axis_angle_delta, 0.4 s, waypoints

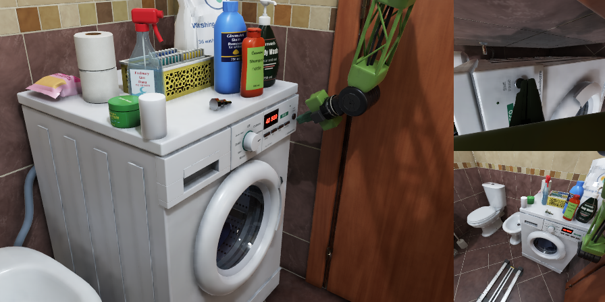R 1114 -85 736, 81 24 -53, -39 -47 -80, 0. Camera 106 640 1188, 82 -39 -42, -42 -91 1

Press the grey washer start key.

position: 1.2 0.6 0.0; gripper: 0.0
